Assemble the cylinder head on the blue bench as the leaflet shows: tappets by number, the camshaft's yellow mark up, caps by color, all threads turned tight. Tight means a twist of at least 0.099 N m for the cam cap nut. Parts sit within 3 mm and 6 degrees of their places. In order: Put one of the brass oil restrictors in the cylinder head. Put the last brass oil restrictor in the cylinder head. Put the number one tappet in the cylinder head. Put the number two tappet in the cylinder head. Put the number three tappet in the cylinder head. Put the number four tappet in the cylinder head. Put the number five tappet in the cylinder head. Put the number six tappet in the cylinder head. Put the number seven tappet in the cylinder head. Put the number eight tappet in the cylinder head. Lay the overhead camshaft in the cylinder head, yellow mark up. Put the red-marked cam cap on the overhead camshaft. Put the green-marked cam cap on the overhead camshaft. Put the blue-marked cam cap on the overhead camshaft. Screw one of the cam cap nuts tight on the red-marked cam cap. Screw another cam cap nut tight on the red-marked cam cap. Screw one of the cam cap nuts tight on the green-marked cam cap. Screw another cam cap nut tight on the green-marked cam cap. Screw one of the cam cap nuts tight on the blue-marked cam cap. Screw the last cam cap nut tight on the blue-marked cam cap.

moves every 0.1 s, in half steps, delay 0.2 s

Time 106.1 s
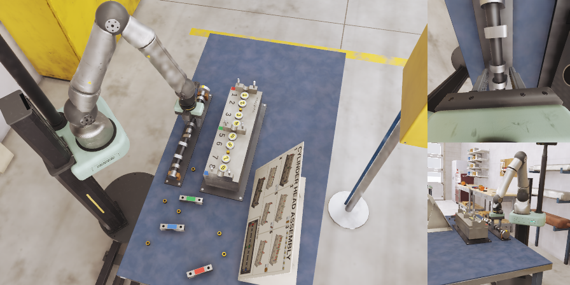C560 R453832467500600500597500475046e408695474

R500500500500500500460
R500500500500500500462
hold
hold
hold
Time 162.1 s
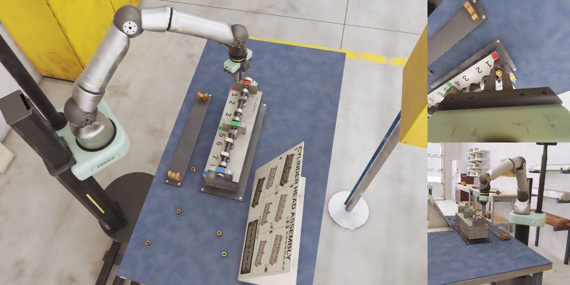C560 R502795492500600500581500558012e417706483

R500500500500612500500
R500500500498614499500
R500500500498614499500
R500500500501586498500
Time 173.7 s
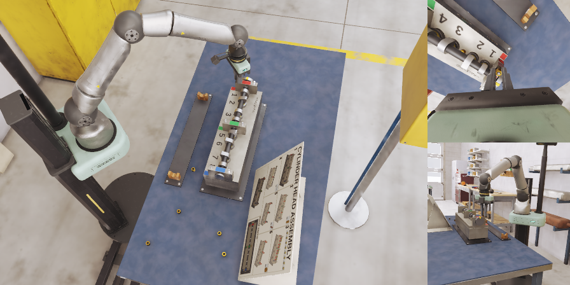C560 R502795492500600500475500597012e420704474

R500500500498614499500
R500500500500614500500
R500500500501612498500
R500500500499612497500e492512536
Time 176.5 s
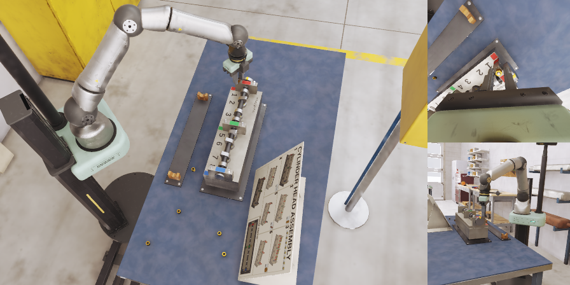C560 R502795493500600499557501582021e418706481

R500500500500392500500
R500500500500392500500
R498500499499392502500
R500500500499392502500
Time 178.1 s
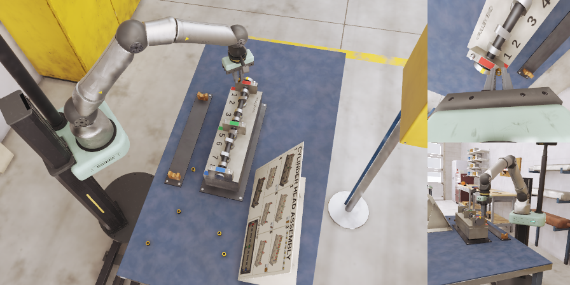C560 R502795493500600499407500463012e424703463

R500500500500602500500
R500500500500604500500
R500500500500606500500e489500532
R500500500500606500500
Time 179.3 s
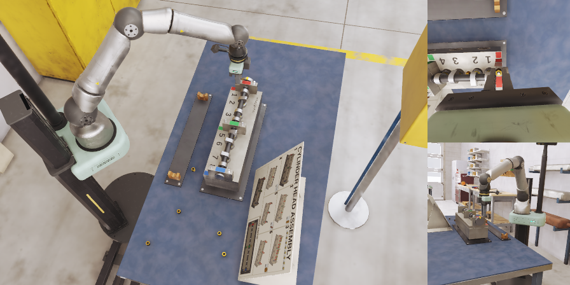C560 R502796492500600500540500592012e419705480

R500500500500604500500
R500500500500606500500
R500500500498606499500
R500500500498604499500
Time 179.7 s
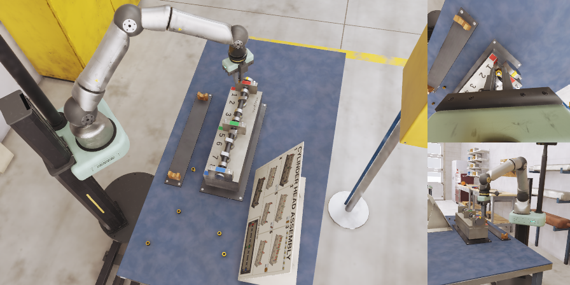C560 R502796492500600500590500544012e417706484

R500500500500604500500e492518534
R500500500500604500500
R500500500500590500500
R500500500498574499500
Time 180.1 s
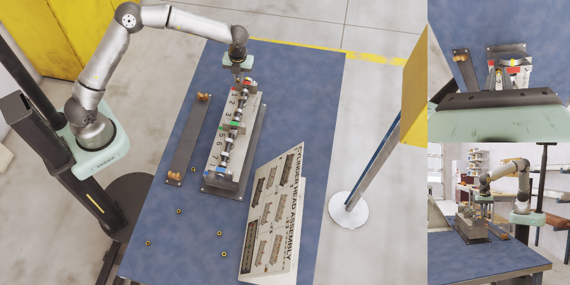C560 R502796492500600500590500456012e416710492

R500500500498562499500
R500500500500552500500
R500500500501544498500
R500500500500534500500
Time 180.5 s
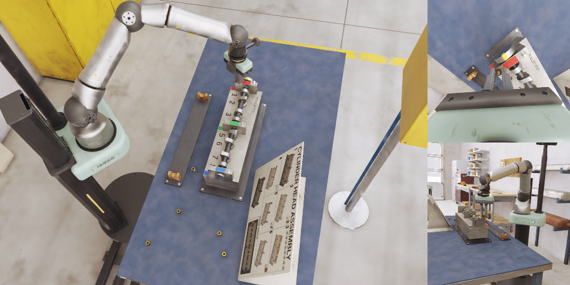C560 R502796493500600500559500419013e415713496

R500500500500520500500
hold
hold
R500500500500500500510
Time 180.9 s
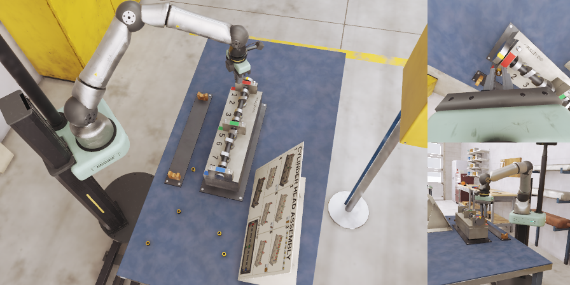C560 R502796493500600500545500411013e415713497

R500500500500500500508
hold
hold
hold
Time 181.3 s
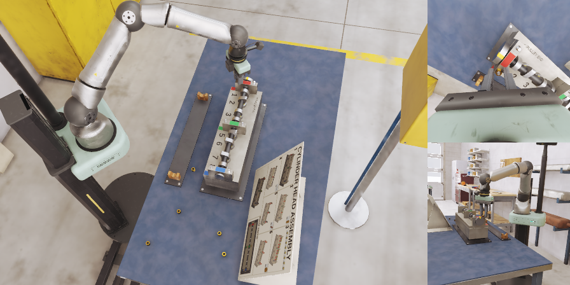C560 R502796493500600500545500411021e415713497

hold
R498482499500498500500
R495468493500490500500
R482474469500466500500
R469490445500442500500
R456502426500428500500
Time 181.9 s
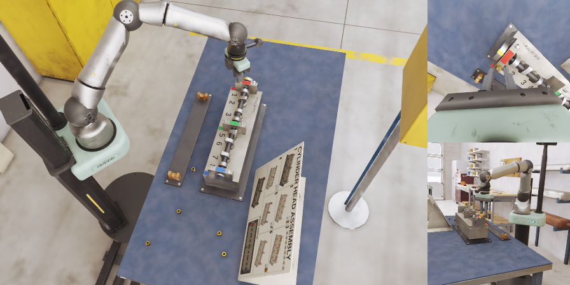C560 R500791490500600500556500417021e413709494

R450510416499422502510
R447514412499420502500
R445514411500422500500
R445514411500422500500
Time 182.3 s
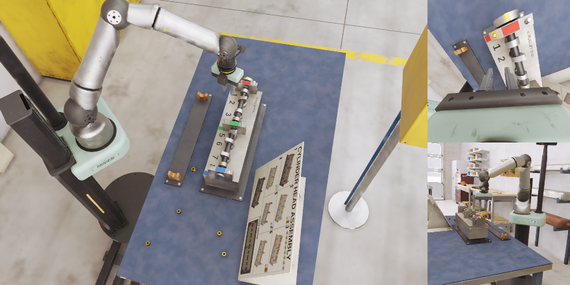C560 R491792474500600500589500454032e409701486

R447514412499422502500
R447514412499422502500
R447514412500422500500
R447518412500418500500
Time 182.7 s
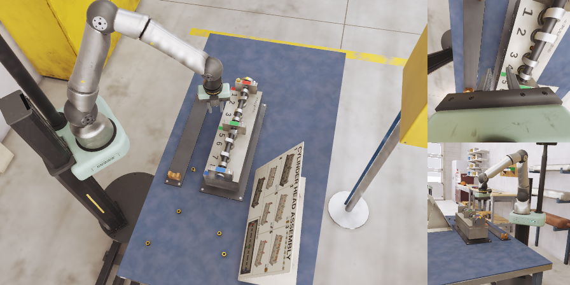C560 R478796452500600500598500520031e402690468

R449524413499414502500
R450532416499408502500
R452540419500406500500
R457552428500422500500
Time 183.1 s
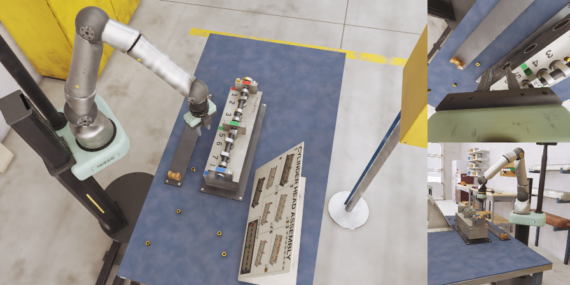C560 R466801433500600500564500577031e399686456

R461562437498446499500
R470572452498472499500
R479578465500490500500
R488572479
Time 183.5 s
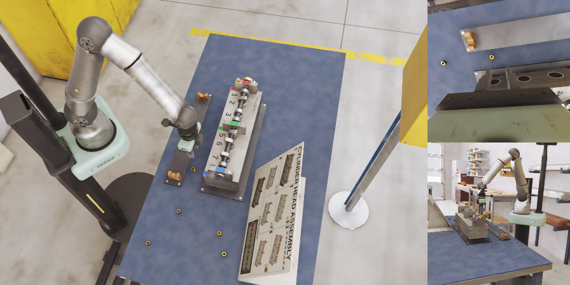C560 R457815419501600500526500596031e405688447

R494558488
R497540496
R500526500
R500512500
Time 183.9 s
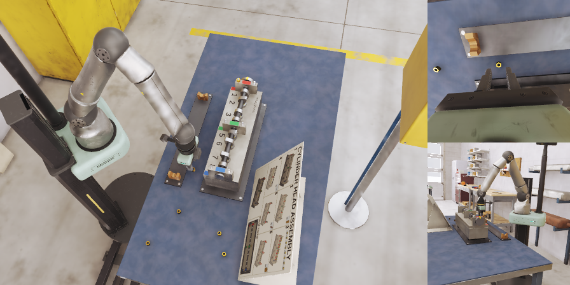C560 R456828416500600500525500597031e413693444

hold
hold
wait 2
R502520501
R502540501
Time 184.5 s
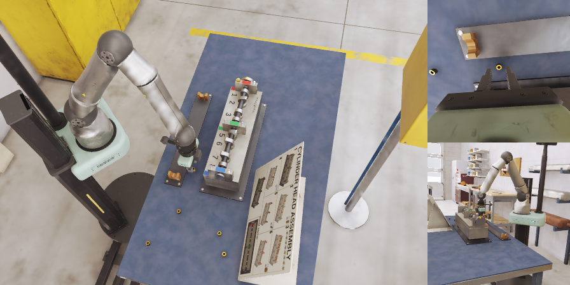C560 R456830416500600500526500597031e416694443

R503540499500498500500
R500526500
R498512499
hold
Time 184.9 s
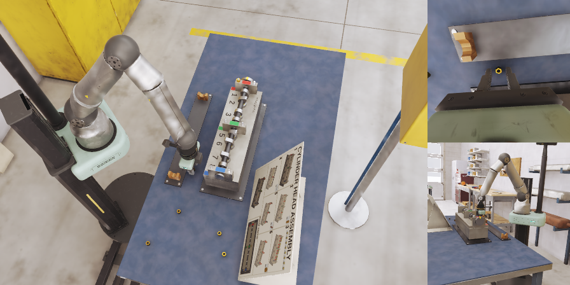C560 R456836416500600500525500597031e420698441

hold
R500500500500500500469
hold
hold
hold
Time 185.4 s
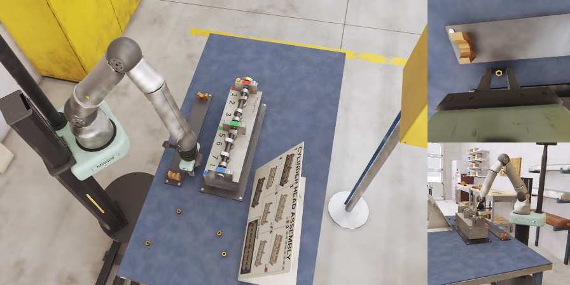C560 R456838416500600500525500597017e421699440

hold
hold
R500472500500488500500
R501440503500474500500
R505418509500450500500
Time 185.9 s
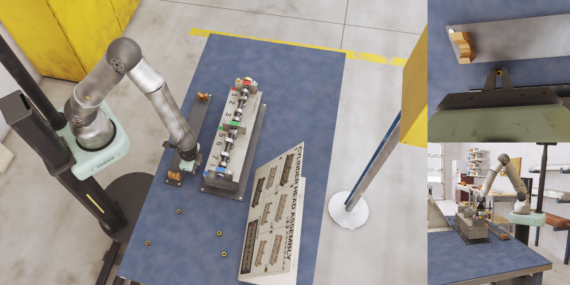C560 R456836416500600500521500598012e420698440

R512406512499428502500
R519404520499418502500
R525408532499414502500
R536416541499410502500
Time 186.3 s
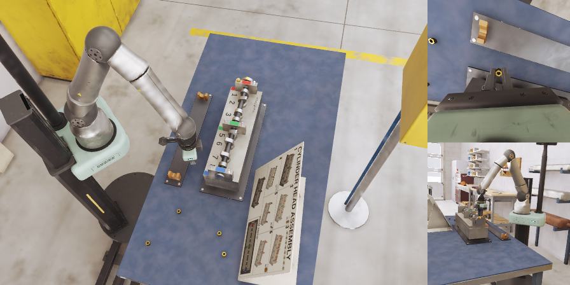C560 R458816419500600500472500596012e405688442

R543424549500408500500
R549434559502406501500
R556444564502406501500
R560456569500408500500
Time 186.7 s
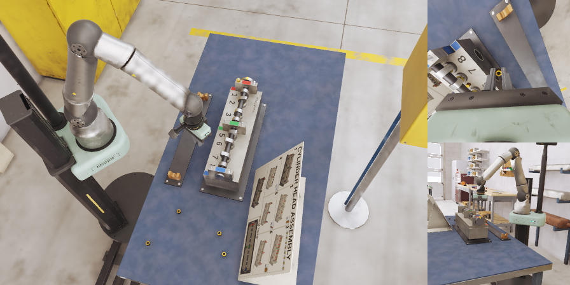C560 R467798430500600500416500554012e397684443

R561462572500412500500e523512516
R563470577500416500500
R565478578500420500500
R566482576500424500500
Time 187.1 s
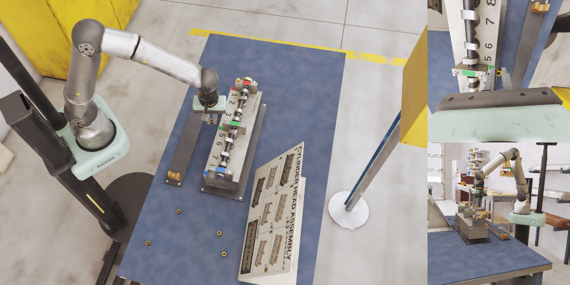C560 R481789446500600499401499488012e402687446

R567484579503426499500
R567484579503426499500
R566484576500426500500
R567486579500428500500
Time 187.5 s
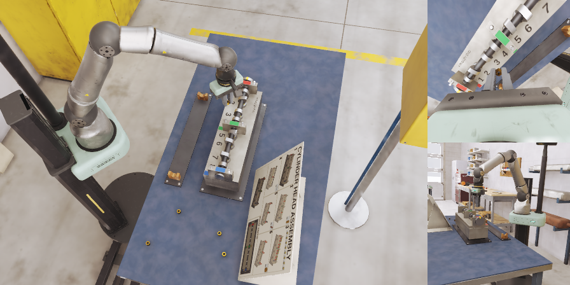C560 R496785463499600500424499435012e413693449

R565488578501428498500
R562490574501424498500
R556494567500426500500
R546508553500448500500
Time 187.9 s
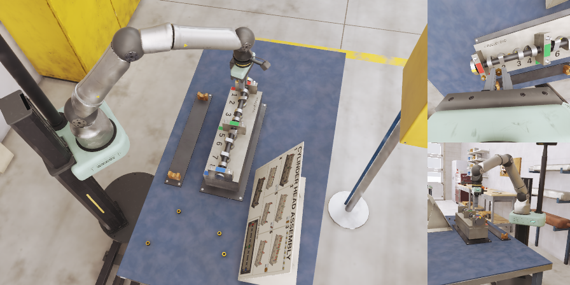C560 R510782480500600499472499404012e426704453

R531520537503474499500
R515522519501490498500
R506518505
R500510500500500500500
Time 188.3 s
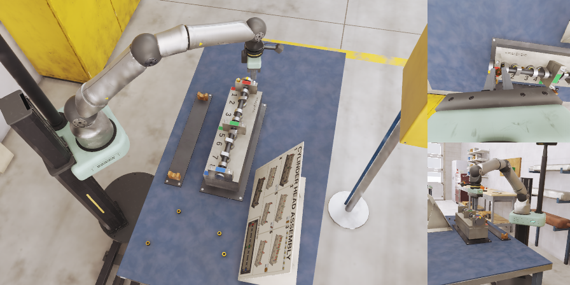C560 R517786489500600499498499400012e434713457

R500504500
hold
hold
hold
hold
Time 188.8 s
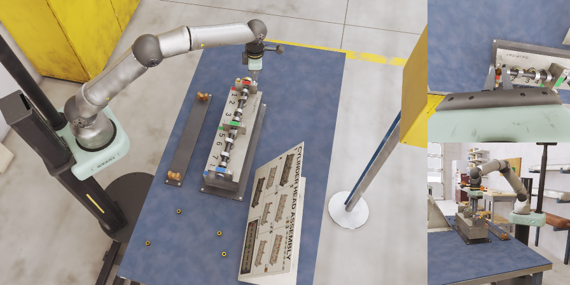C560 R517787489500600499498499400012e434713457

hold
R500512500501500498500
R501524498
R501524498
R500518500
R500512500
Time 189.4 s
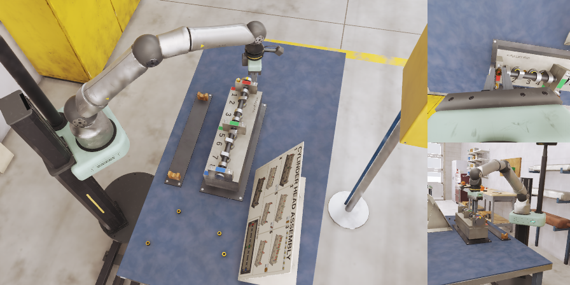C560 R517790489501600500498500400012e435714457

R500512500
R500516500
R500516500
R500510500
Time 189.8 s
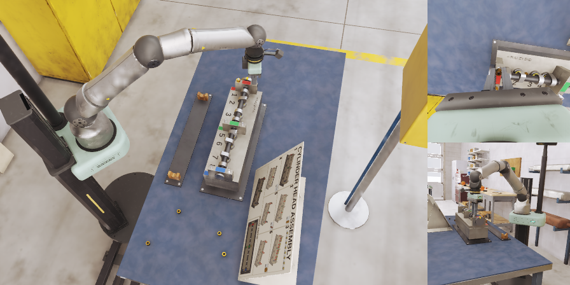C560 R518793489501600500498500400012e435714457

hold
hold
R500504500498550499500
R500504500498600499500
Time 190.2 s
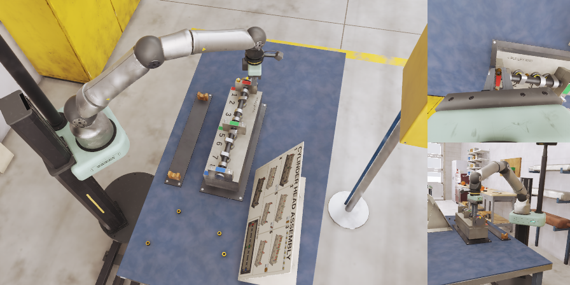C560 R518795489501600500498500400012e435714457

R500504500500616500500
R500504500500618500500
R500504500498618499500
R500504500498616499500
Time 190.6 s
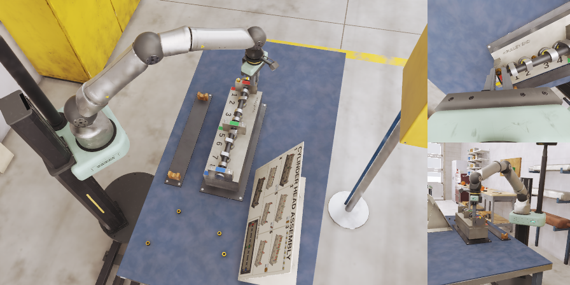C560 R518795489501600499425500434012e434714462

R500504500500618500500
R500504500500618500500
R500504500500618500500e493504532
R500504500500618500500
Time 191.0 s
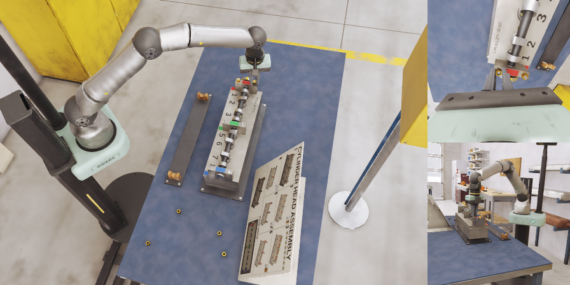C560 R518795489500600499401500517012e433714467

R500504500500618500500
R500502500500618500500
R500502500500618500500
R500502500500618500500
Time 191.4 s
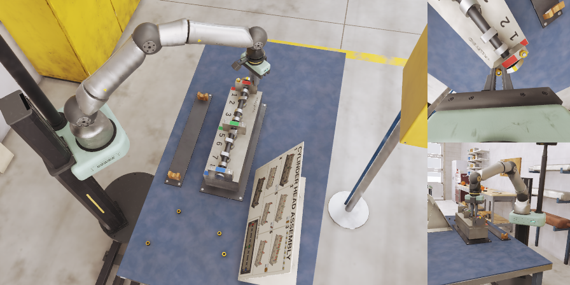C560 R518795489499600499452500588012e432715473

R500502500500618500500
R500502500500618500500
R500502500500618500500
R500502500500616500500
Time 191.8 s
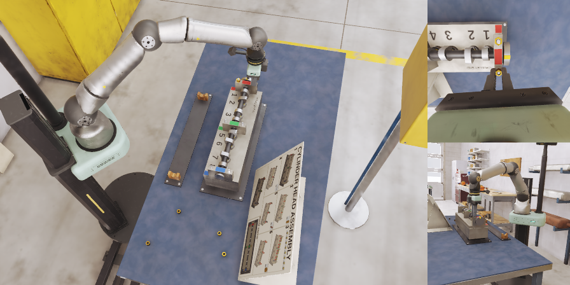C560 R518795488499600500539500592012e431717478

R500502500500616500500
R500502500500616500500
R500502500500616500500
R500502500500618500500e492514531
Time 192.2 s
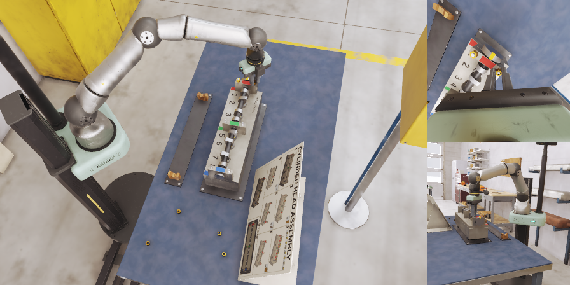C560 R518795488500600501596500527012e429718482

R499502502500618500500
R499500502498608499500
R500500500498566499500
R500500500500522500500
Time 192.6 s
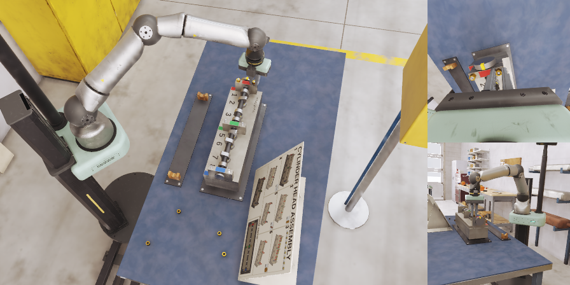C560 R518795488501600501582500443012e428721488

hold
R500500500500500500500
R500500500500500500510
R500500500500500500509
hold
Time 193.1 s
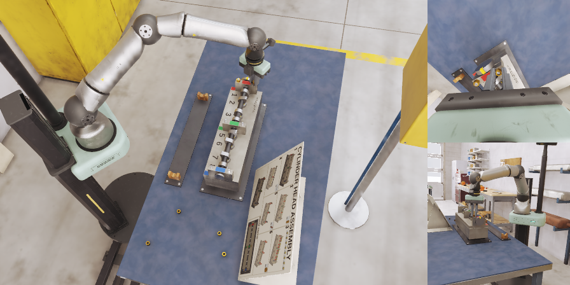C560 R518795488501600500576500435012e428721489

hold
R500500500500492500500
R500500500500452500500
R500500500500408500500
